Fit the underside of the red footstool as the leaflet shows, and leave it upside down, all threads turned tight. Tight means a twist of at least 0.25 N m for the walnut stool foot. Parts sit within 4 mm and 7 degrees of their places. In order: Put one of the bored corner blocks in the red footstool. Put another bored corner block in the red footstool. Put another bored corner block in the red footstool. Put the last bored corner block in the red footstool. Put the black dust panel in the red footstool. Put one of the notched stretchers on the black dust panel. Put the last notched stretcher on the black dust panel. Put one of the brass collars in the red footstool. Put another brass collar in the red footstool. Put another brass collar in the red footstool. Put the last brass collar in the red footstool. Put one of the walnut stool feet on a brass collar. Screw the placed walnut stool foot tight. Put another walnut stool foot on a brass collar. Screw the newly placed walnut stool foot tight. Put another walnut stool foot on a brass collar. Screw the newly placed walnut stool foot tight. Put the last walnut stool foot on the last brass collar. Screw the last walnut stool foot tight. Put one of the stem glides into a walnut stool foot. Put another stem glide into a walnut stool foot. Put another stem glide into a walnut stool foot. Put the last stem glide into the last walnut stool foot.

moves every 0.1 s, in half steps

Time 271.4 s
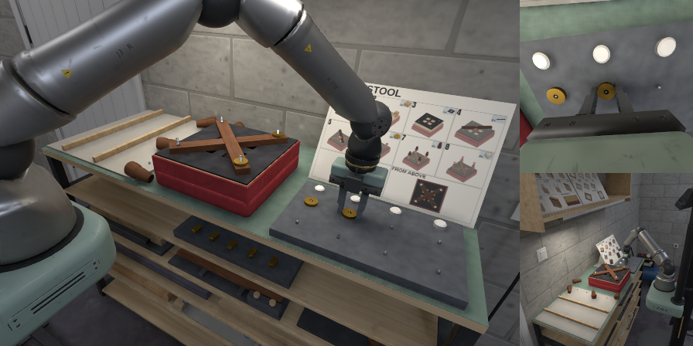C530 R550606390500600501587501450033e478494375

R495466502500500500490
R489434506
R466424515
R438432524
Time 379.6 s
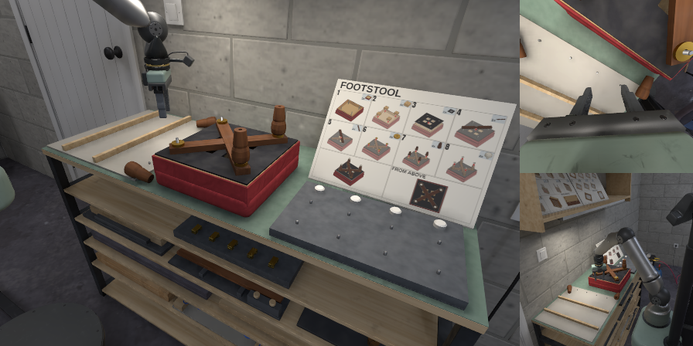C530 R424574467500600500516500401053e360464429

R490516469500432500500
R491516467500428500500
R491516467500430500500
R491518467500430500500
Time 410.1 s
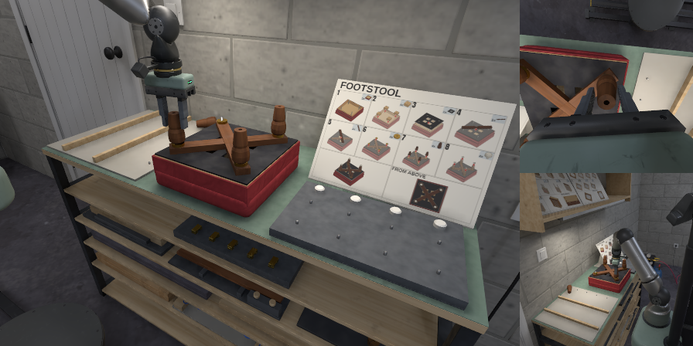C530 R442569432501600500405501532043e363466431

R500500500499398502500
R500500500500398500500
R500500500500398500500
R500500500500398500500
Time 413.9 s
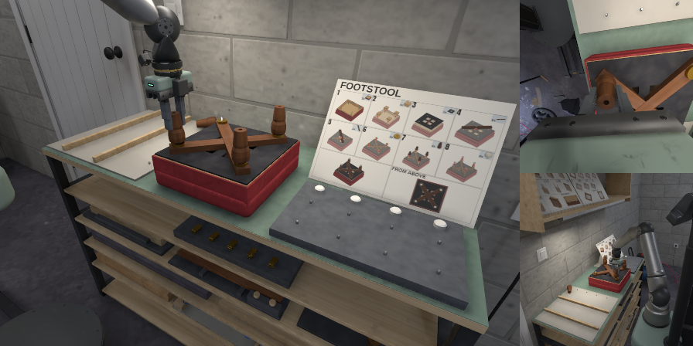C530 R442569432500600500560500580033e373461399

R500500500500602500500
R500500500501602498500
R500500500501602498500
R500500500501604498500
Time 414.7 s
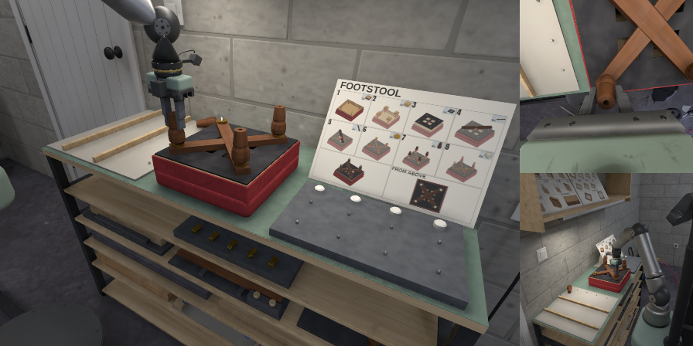C530 R442570432500600500579500438033e370461409

R500500500498602499500
R500500500500604500500
R500500500500604500500
R500500500500602500500
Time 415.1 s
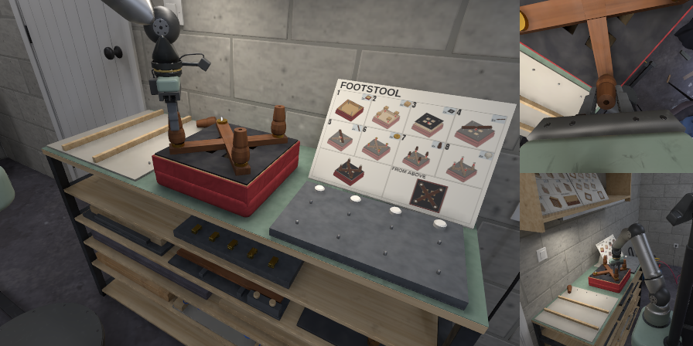C530 R442570432500600500511500401033e368462414

R500500500500602500500
R500500500500604500500
R500500500500604500500
R500500500500602500500
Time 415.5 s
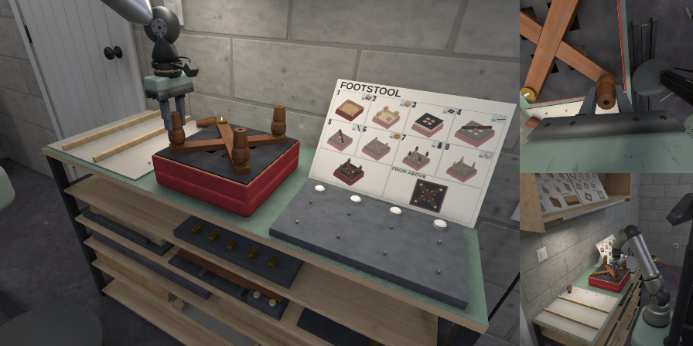C530 R442570432500600500444500417033e366463420

R501500498500602500500
R501500498500604500500
R501500498500604500500e489514539
R500500500500602500500
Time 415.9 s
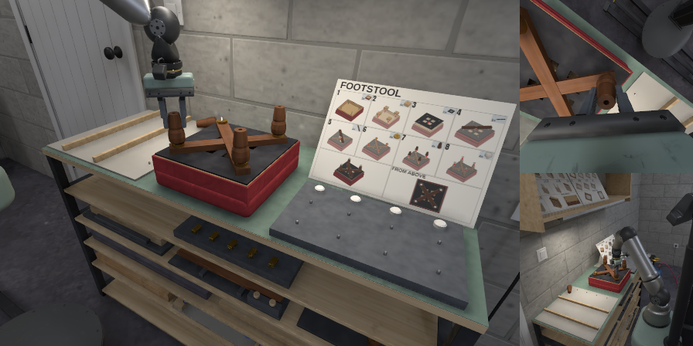C530 R442570432500600500400500493033e364465427

R500500500498602499500
R500498500498592499500
R501498498500574500500
R501498498500546500500
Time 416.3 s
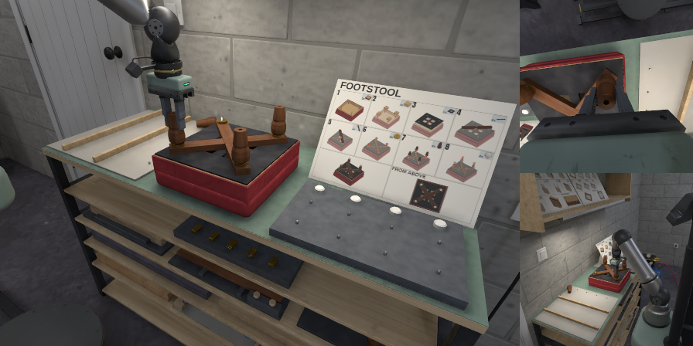C530 R442570432500600500419500558033e362468434

R500498500500520500500
hold
hold
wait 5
R500498500500500500510
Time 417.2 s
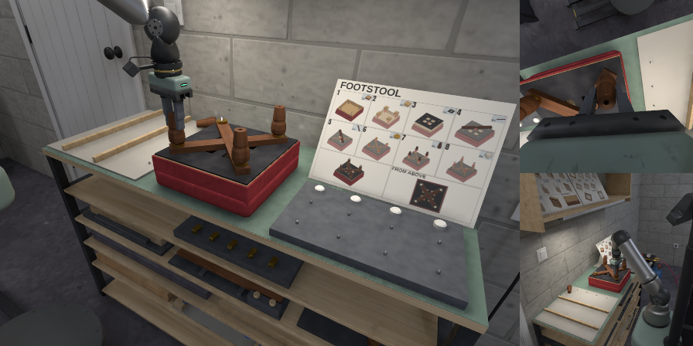C530 R442570432500600500424500565033e362469435

hold
hold
hold
R500500500500480500500
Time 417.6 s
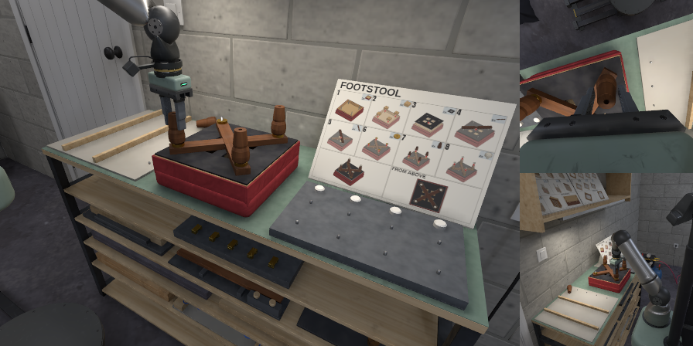C530 R442569432500600500424500565043e362469435

R500500500500444500500
R500500500500418500500
R501500498500404500500
R500500500500398500500
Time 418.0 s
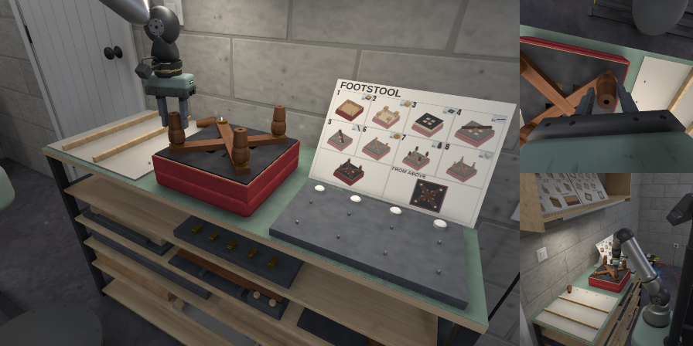C530 R442569432500600500401500513043e363466429

R500498500500398500500
R500500500500398500500
R500500500500398500500
R500500500498396499500
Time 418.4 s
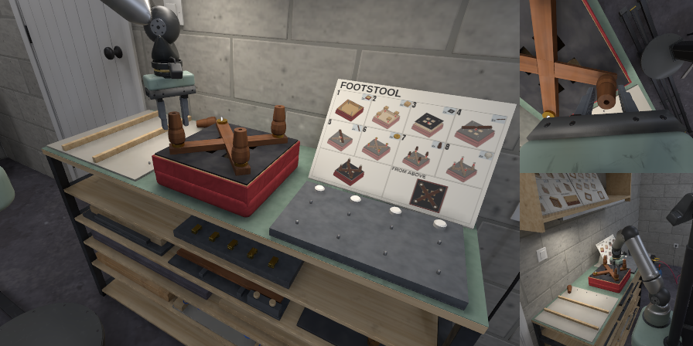C530 R442569432500600500421500438043e365463422

R500500500498398499500
R498500499499398502500
R500500500499398502500
R500498500500398500500
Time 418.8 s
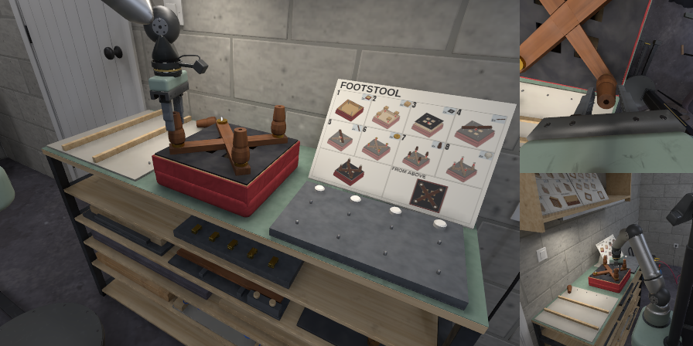C530 R442569432500600499489499401043e367462417

R500500500500396500500
R501500498500396500500
R500500500500398500500
R500500500500398500500
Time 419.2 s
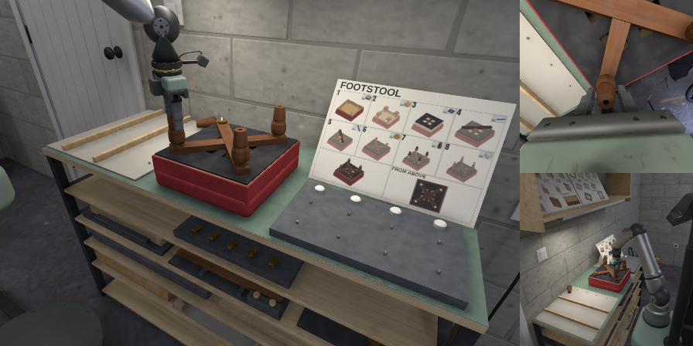C530 R442569432501600500564500423043e369461411

R500500500499398502500
R500500500499398502500
R500500500500398500500
R500500500501398498500
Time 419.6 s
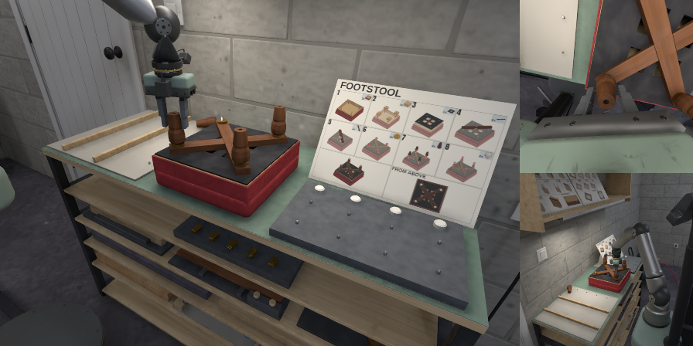C530 R442569432500600500600500492043e371461406

R500500500500396500500
R500500500500396500500
R500500500500398500500
R500500500500398500500
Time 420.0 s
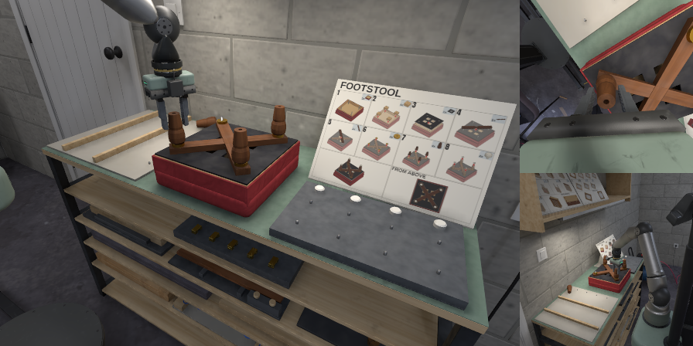C530 R442569432500600500575500566043e373461401

R500500500500398500500
R500500500500412500500
R500502500500438500500
R500502500500466500500
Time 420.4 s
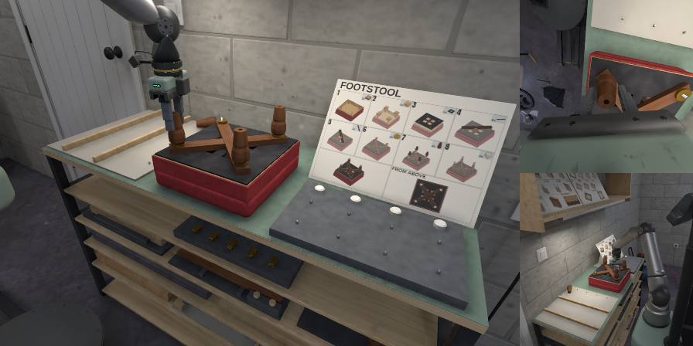C530 R442569432500600500519500598043e374462396

R500502500500488500500
R500500500500498500500
hold
hold
R500500500500500500460
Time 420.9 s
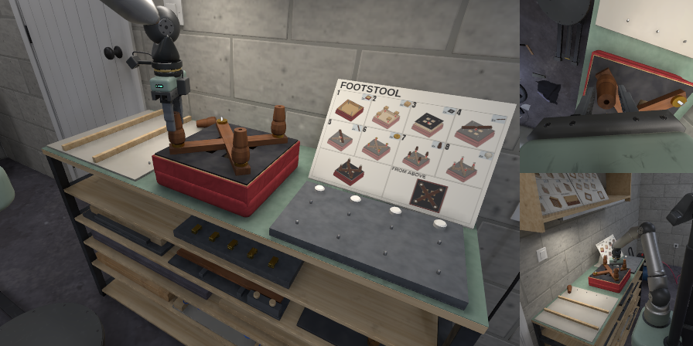C530 R442569432500600500514500599043e375462396

R500500500500500500460
R500500500500500500460
R500500500500500500490
R500500500500516500490
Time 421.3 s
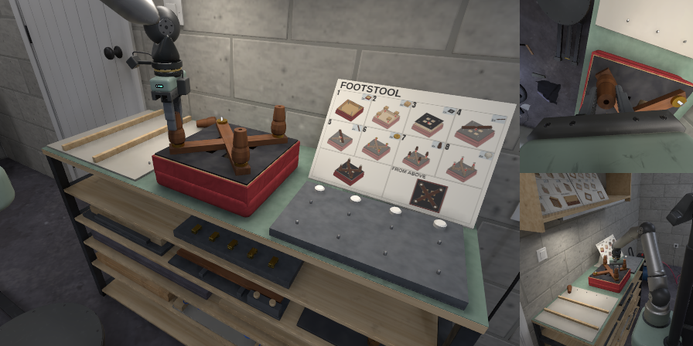C530 R442570432500600500514500599032e375462396

R500500500500544500490
R500500500500570500500
R500500500500590500500
R500500500500600500500
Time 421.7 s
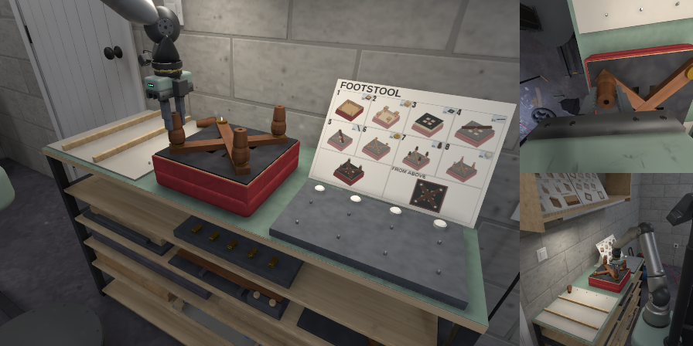C530 R442570432500600500560500580032e373461399

R500500500500602500500
R500500500500602500500
R500500500500602500500
R500500500500604500500
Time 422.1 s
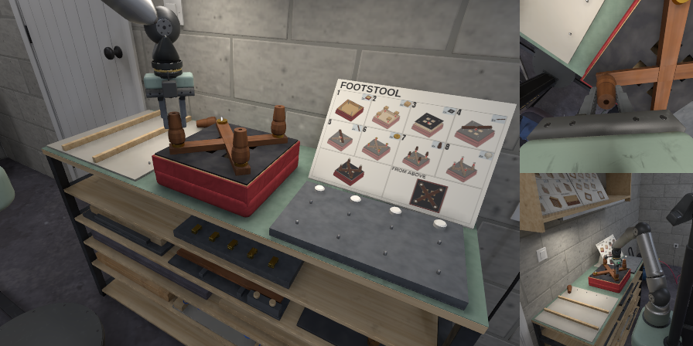C530 R442570432500600500599500514032e371461404

R500500500500604500500
R500500500500602500500
R500500500500602500500
R500500500500604500500
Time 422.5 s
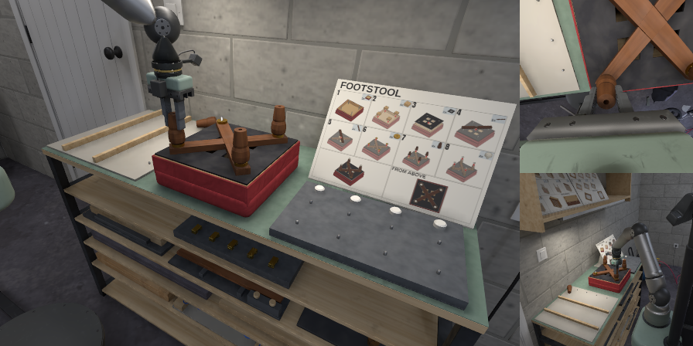C530 R442570432500600500585500447032e370461409

R500500500500604500500
R500500500500602500500
R500500500500602500500
R500500500500604500500
